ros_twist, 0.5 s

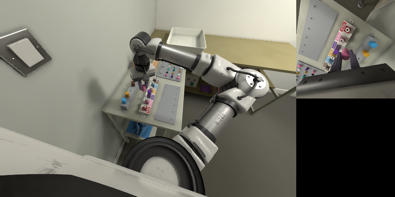R 601 148 155, 0 0 -100, -66 75 0, 23. Camera 242 20 544, 59 16 -79, 27 -96 0

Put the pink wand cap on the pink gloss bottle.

twist: {linear: {x: -0.016, y: -0.038, z: -0.026}, angular: {x: -0.01, y: 0.01, z: 0.94}}
gripper: {position: 0.019}
